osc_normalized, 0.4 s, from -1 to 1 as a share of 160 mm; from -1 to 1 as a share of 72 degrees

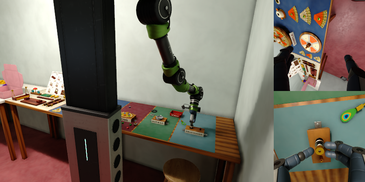R 472 -417 871, 0 1 -100, 100 -6 0, 23, tips 0 -21 129, 12 19 130, -12 20 130. L 282 427 1048, 33 34 -88, -94 6 -33, 126, tips 0 75 145, 12 -74 147, -12 -74 147. Base. Camera -689 -454 1441, 89 36 -29, 38 -93 0

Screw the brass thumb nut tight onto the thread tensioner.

[0.002, -0.008, -0.002, -0.002, 0.001, 0.653, 0.63, 0.000, 0.000, 0.000, 0.000, 0.000, 0.000, 0.000, 0.000, 0.000, -0.001, 0.002, -0.001, 0.000, 0.000, 0.000, -1.00, 0.000, 0.000, 0.000, 0.000, 0.000, 0.000, 0.000, 0.000, 0.000, 0.000, 0.000, 0.000]
